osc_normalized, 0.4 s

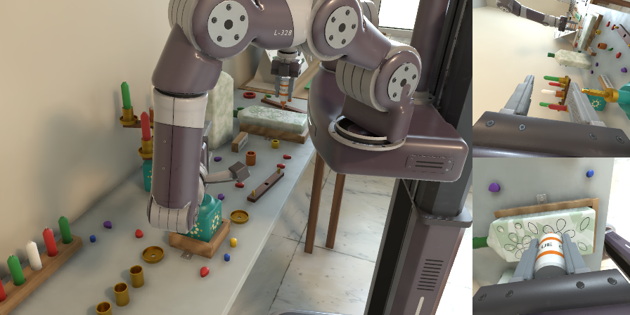R 207 -544 132, 0 -1 -100, -98 21 -1, 35. L 355 165 292, -1 -100 0, 0 0 -100, 55. Base. Camera 211 874 659, 10 -87 -49, -99 -12 2

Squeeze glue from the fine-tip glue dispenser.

[-0.124, -0.002, -0.058, 0.000, 0.000, 0.000, 0.42, -0.004, 0.002, 0.001, 0.000, 0.000, 0.000, -0.17, 0.000, 0.000, 0.000]
